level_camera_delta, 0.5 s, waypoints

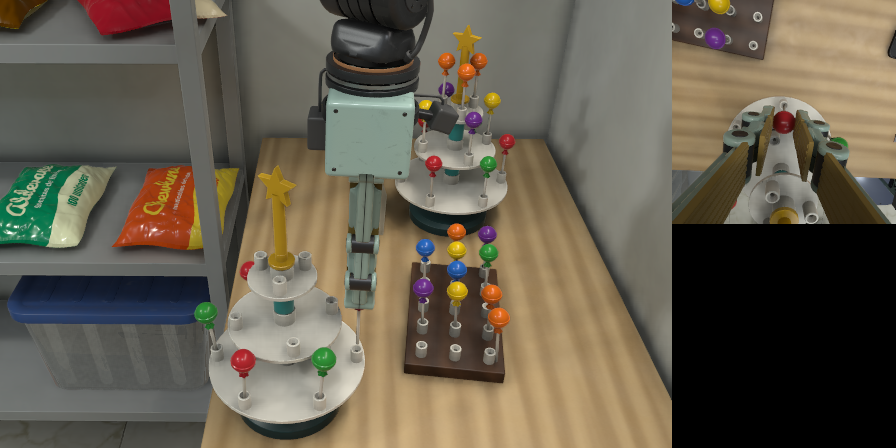R 29 513 611, -3 100 -6, -6 -6 -100, 25. Base. Camera 704, 0 58 82, 100 0 0

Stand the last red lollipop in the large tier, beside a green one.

R500513500500500501499
